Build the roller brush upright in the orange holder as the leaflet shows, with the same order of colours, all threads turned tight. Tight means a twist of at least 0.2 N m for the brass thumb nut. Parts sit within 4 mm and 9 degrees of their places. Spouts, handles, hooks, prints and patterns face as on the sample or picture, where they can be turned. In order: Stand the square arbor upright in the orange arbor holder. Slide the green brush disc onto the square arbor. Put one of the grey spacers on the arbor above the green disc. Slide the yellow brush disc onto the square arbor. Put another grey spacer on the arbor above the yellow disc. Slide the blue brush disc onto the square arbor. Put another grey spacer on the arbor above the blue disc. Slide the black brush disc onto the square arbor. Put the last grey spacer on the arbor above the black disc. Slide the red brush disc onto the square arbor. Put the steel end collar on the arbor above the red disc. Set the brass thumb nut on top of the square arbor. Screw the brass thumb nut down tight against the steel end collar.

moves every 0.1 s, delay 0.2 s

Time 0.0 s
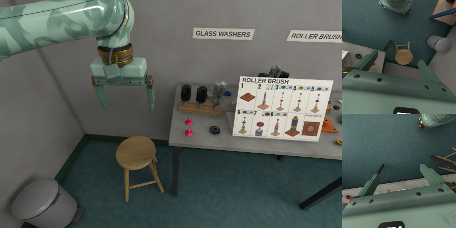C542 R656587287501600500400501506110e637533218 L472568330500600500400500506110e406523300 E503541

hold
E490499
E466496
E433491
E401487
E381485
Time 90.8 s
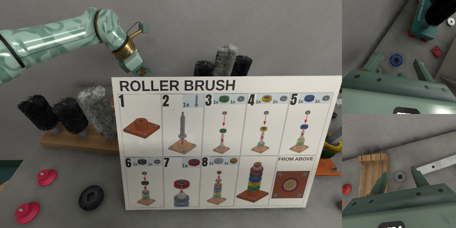C546 R647589363500578563600500499063e630542258 L485581368550585518534500406084e415533298 E500546

hold
hold
R498509499500500500486
R496520499501500500483
R497526499
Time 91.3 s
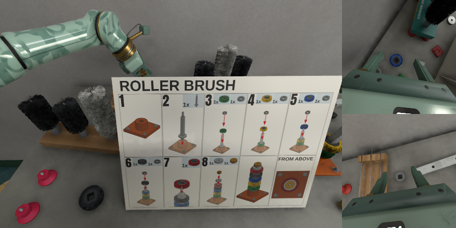C546 R647589363500578563600500499063e630542258 L485582368550585518534500406084e415533298 E500546

R499525499
R500519499
R500512499
R499506499
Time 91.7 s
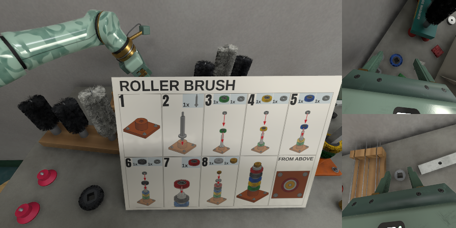C546 R646600362500577563600500499046e629546258 L485581368550585518534500406084e415533298 E500546

hold
hold
R500499499500500500482
hold
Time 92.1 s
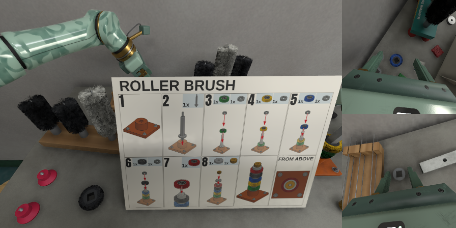C546 R646603362500577563600500500046e629547259 L485581368550585518534500406084e415533298 E500546

hold
hold
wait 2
R500490500 L499507499
R500481500 L499515499
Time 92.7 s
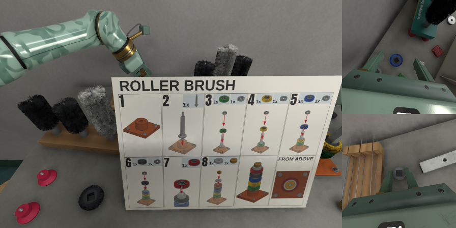C546 R646603362500577563600500499032e629547258 L485581368550585518534500406084e415533298 E500546

R499474500 L498517499
R497469500499500500500 L499514499
R493465499 L499508499
R488465499 L499504499
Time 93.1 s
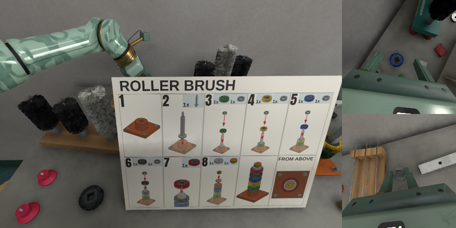C546 R646596362500577563600500500032e630544258 L484587367550585518534500406084e415536298 E500546

R489473499
R492483500 L500499499
R495491500500499500500
hold
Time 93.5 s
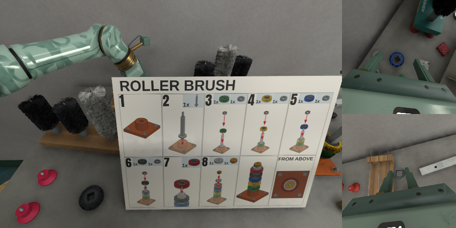C546 R642582362501578563600500499032e631540257 L484589367550585518534500406084e415538298 E500546

R499498499
hold
hold
R500499500 L501510501500500500486
L502520502500500500484
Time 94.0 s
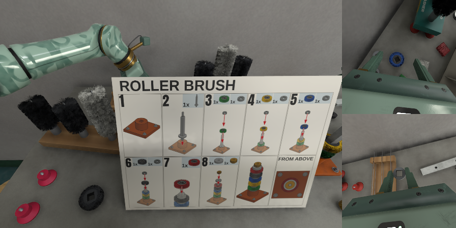C546 R641580362500578563600500500032e631539257 L484589367550585518534500406084e414537298 E500546

L502526501
L501525500
L500520500
L499513500
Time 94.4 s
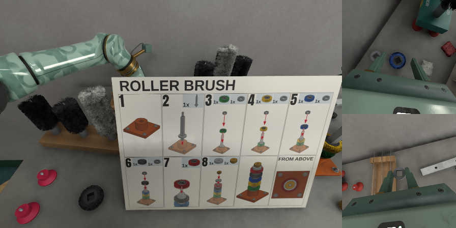C546 R641580363500578563600500500032e631539257 L485596368550585518534500406068e416542299 E500546

L500506499
L500501499
hold
L500499500500500500481
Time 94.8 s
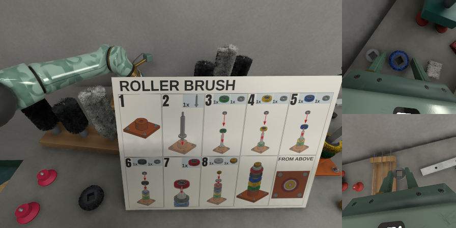C546 R641580363500578563600500500032e631539257 L485603368550585518534500406068e417545299 E500546

hold
L500499499
hold
R500499499 L499499499500500500496
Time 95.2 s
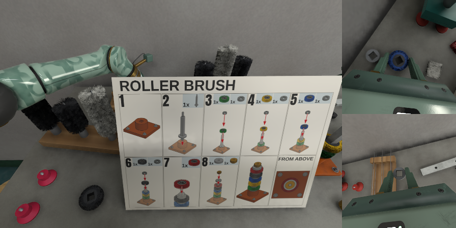C546 R641580363500578563600500500032e631539257 L485603368550585518534500406052e417545299 E500546

hold
L500499500
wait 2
R490492498500496499500 L500489499
R480485497500491499500 L500477499500499500500
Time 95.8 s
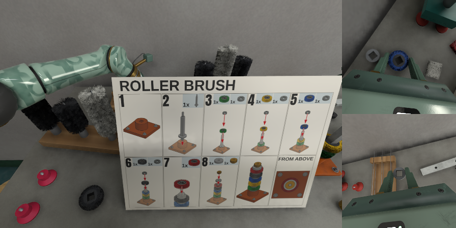C546 R641580363500578563600500500032e631539257 L485603368550585518534500406052e417545299 E500546

R469476495499487499500 L497467497500496500500
R461471494498483498500e499487500 L492462496500492500500
R456469493498481498500 L484459493500483500500
R454470492498480498500 L478457490499476500500
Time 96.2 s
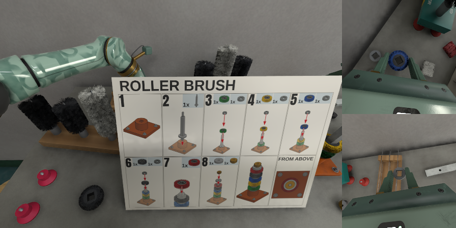C546 R633574362494578562599499512032e631537256 L485595368549585519536500407052e415540298 E500546

R452473492498479498500 L475456489499473499500
R450477492498478498500 L474456489499472499500
R449482492498477498500 L473457488499471500500
R448485491498477498500 L473456488499471500500
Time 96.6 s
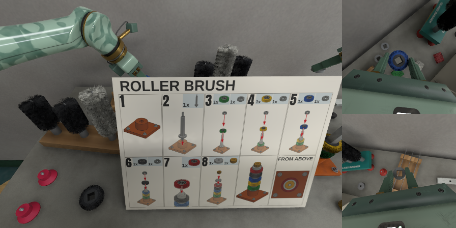C546 R614562359479581555591496540032e630532258 L476576365541585534564500423052e404528293 E500546

R448486491498477498500 L473456488498472500500
R447487490498476498500 L473456488498472500500e497466484
R448487490498476498500e484486521 L473456488499471500500
R448487490498477498500 L473456487499471500500
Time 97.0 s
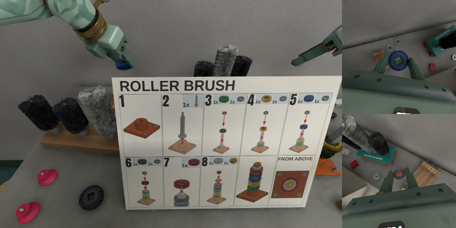C546 R591555356465583543572495569032e626529264 L464558360524585547590499456052e397516286 E500546

R448486490498477498500 L472456486499471500500
R449487490498477498500 L473457486499471500500
R450487491498477498500 L473457486499472500500
R450488490498477498500 L475459486498473500500
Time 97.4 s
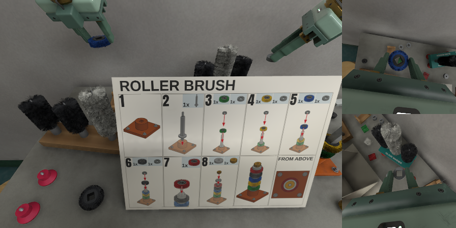C546 R568550352455586526543496590032e618523273 L452539355503586552600498498052e397502278 E500546

R450488490498477498500 L480467489499479500500
R453488490498478498500 L487478492499486500500
R464490493499483498500 L493488496499492500500
R477494495500489499500 L498494498
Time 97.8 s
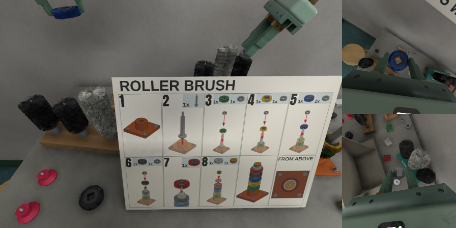C546 R546545348452588506509498600032e605518284 L442522350484586548593498535052e400491273 E500546

R489497497500495500500
R496498498500498500500
hold
hold
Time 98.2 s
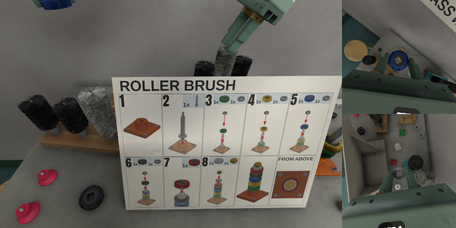C546 R535542346453588496491499600032e596514289 L440519349480586546591498542052e402489272 E500546

hold
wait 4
B500499500
B498495500
L500499499 B496489500
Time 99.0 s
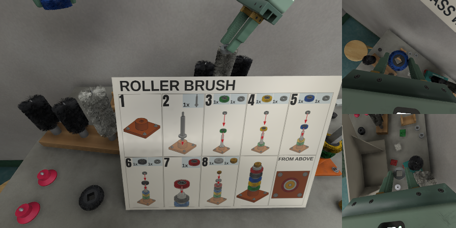C546 R535542346453588496490499600032e596514289 L440519349480586546591498542052e402489272 E500546

B493482500
B491476500
R502499499 B489471500
B488467500
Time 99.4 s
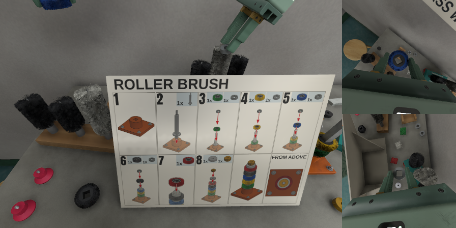C546 R535542346454589496490499600032e596514288 L440519349481587546591498542052e402489271 E500546

B486462500
B484457499
B483453499
B482451500
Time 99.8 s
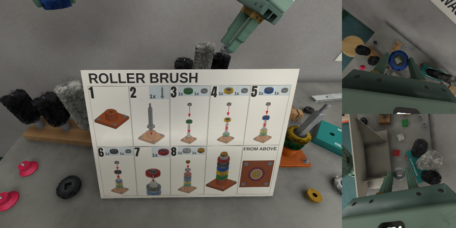C546 R535542346454588496490499600032e596514288 L440519349481587546591498542052e402489271 E500546

B481448500
B480446500
B480444500
B479443500
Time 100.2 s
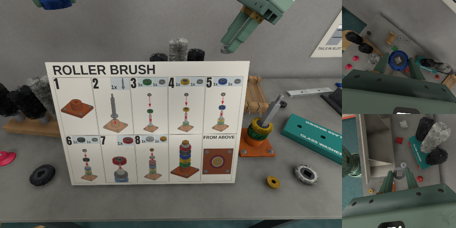C546 R535542346454588496490499600032e596514288 L440519349480587546591498542052e402489271 E500546

B479444499
B479445499
B480446500
B481447500
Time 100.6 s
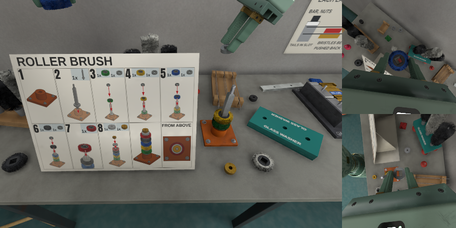C546 R535542346453588496490499600032e595514289 L440519349480586546591498542052e402489272 E500546

B482450500
B483453500
B484456500
B485460500
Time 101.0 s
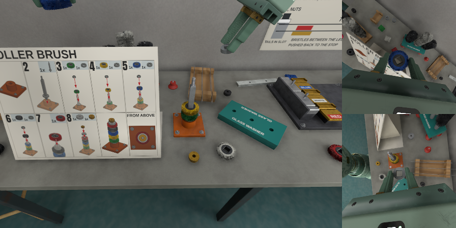C546 R535542346453588496490499600032e595514289 L440519349480586546591498542052e402489272 E500546

B487466499
B489471499
B491476500
B493481500
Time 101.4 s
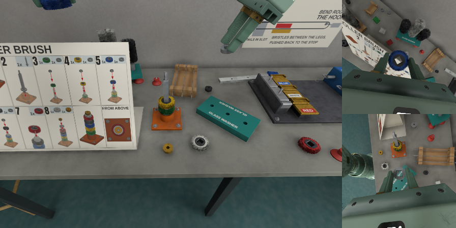C546 R535542346453588496490499600032e595514289 L440519349480586546591498542052e402489272 E500546

B495487500
B498493500
hold
hold
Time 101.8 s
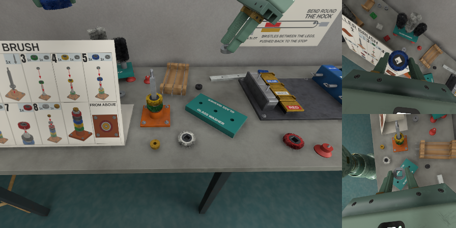C546 R535542346453588496490499600032e595514289 L440519349480586546591498542052e402489272 E500546

hold
hold
hold
hold
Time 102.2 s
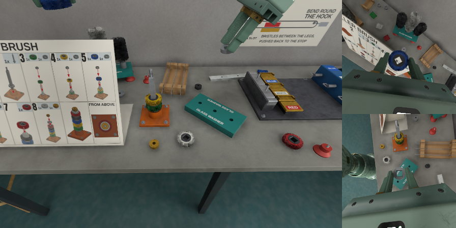C546 R535542346454588496490499600032e595514289 L440519349480587546591498542052e402489271 E500546

R490502500 L500505491
R480504500 L500512482
R467507499 L499521473
R458509500 L499528467
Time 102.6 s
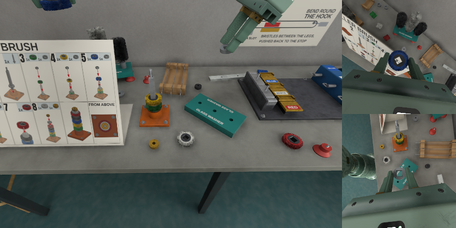C546 R533542346453588496490499600032e594514289 L440520347480586546591498542052e401490271 E500546

R455511500 L497534469
R454511500500500501500 L496536476499499500500
R455511501 L496531485
R458509501 L497521493
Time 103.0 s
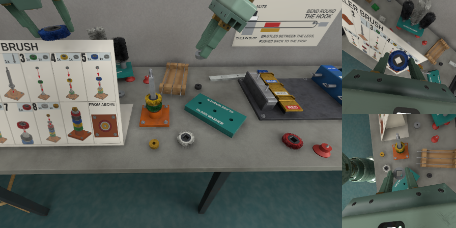C546 R517546346454589496490500599032e585516294 L439531335480586547591498542052e391494267 E500546

R468507500 L498511497
R479504499500500500500 L499503498
R490501500
R496500500
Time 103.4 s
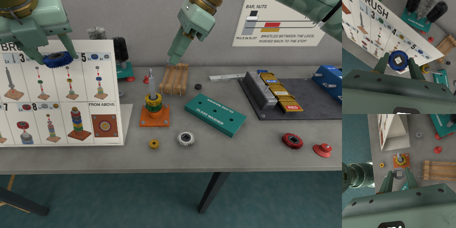C546 R499551347454588495490500599032e571518298 L438541331480586546590498543052e387499266 E500546

hold
hold
L500500499
hold
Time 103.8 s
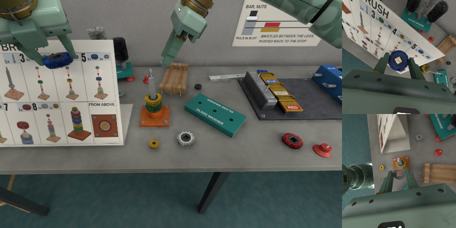C546 R497551347453588495490500599032e570518298 L438541331480586546590498543052e387499266 E500546

R499500499500499501500
R490500498499498506500
R480501498498496511500
R476504499498495512500
R477507499498495512500 L500499500
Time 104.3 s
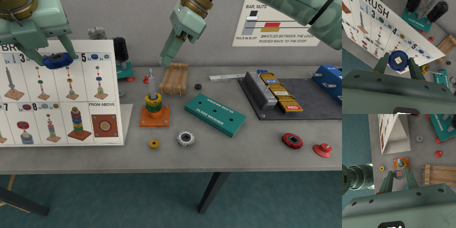C546 R495551347450587494488500599032e570520299 L438542331480586546590498543052e387499266 E500546

R486510499499497508500
R495514499
R500515499
R500516500
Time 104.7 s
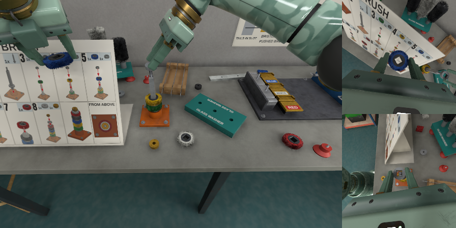C546 R486554347438578488482500598032e567527300 L438541331480586546590498543052e387499266 E500546

R500519500
R500522499
R500526499
R500529500
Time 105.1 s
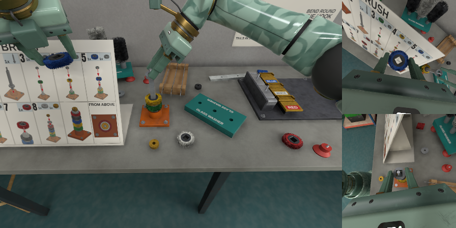C546 R486563347438577488481500598032e568533301 L438541331480586546590498543052e387499266 E500546

R500529500
R501526499
R501519499
R500511499
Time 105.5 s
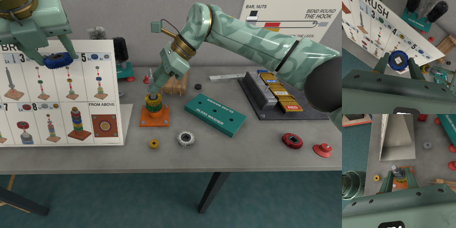C546 R486576347438577488481500598032e569540301 L438542331480586546590498543052e387499266 E500546

R500505499
hold
hold
R500500500500500500524 L511501495500498500500
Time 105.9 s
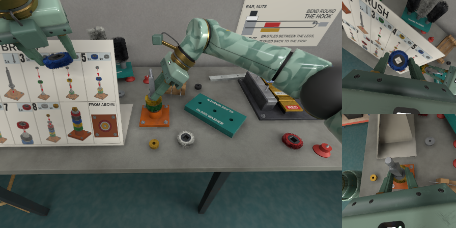C546 R486580346438577488481500598032e570542301 L438541331480586546590498543052e387499266 E500546

R501499500 L523503490500495500500
R507492500 L535505486499493500500
R514482501 L544506483499491500500
R521475501 L549507482499490500500
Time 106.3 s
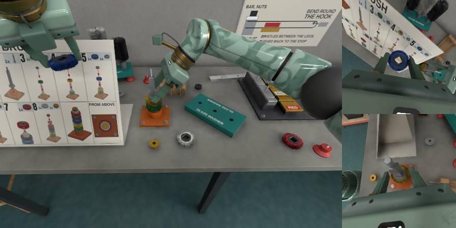C546 R486580347438577488481500598056e571541301 L444543328478586545588498547052e394496271 E500546

R527474501 L550507485499490500500
R536481501 L550508495499490499500
R545490501 L551507505499489499500
R550496501 L549507515499490499500
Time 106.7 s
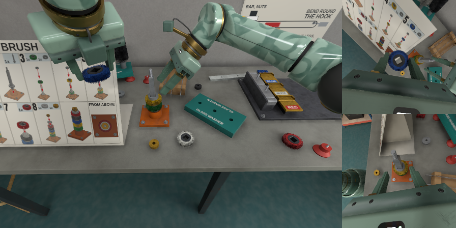C546 R494571347438577488482500598056e576537300 L462545322472587541581499558052e408492278 E500546

R551499500 L546506521499491499500
R551500500 L543506524500491499500
R551500500 L541506525500492500500
R552499500 L532504520501494500500
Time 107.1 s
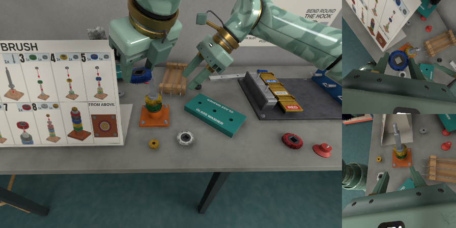C546 R515569348438577488482500598056e590536296 L484549327466588534571500570052e433493287 E500546

R551499500 L521502513501496499500
R549499500 L510500507
R547500500501500499500 L503499503
R536500500 L500499501
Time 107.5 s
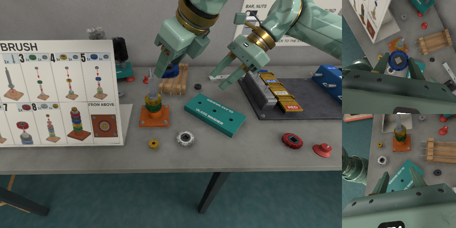C546 R537569348437577488482500598056e602535289 L498551335463588530563500577052e451498289 E500546

R524500499
R512500500 L499499500500499500500
R504499500
R500499499
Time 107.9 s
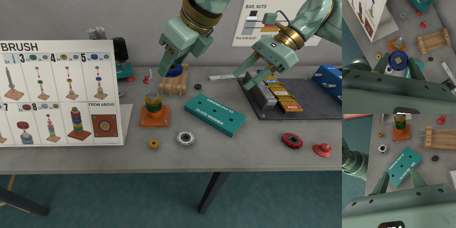C546 R554569348438577489482500598056e608535285 L499551336464588530563500577052e453498289 E500546

hold
hold
hold
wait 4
L490500506501500501500
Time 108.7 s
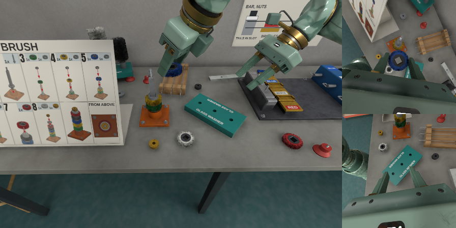C546 R555569348438577489482500598056e608534285 L499551336463588530563500578052e453498289 E500546

L479500514502501502500
L472500520502501503500
L470501522502501504500
L477506517502500503500
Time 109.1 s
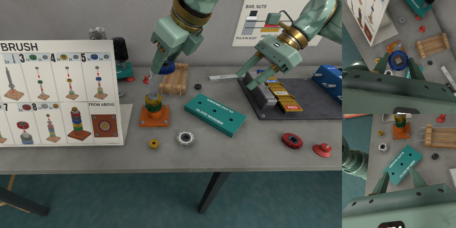C546 R555569348438577489482500598056e608534285 L492552342461587532564500577052e449498290 E500546

L486511510502500502500
L493514504
L498516500
L500516499
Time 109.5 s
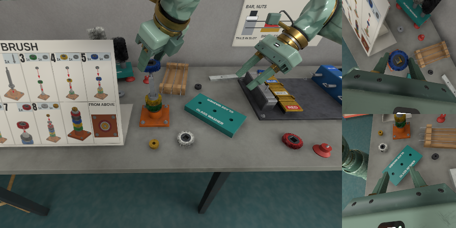C546 R555569348438577489482500598056e608534285 L485555347459585534564500577052e445500291 E500546

L500518499
L500523500
L500529500
L500530500
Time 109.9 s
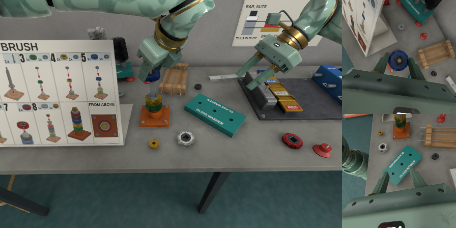C546 R555569348438577489482500598056e608534285 L485563347459585534564500577052e444504293 E500546

L500528500
L500521499
L500513499
hold
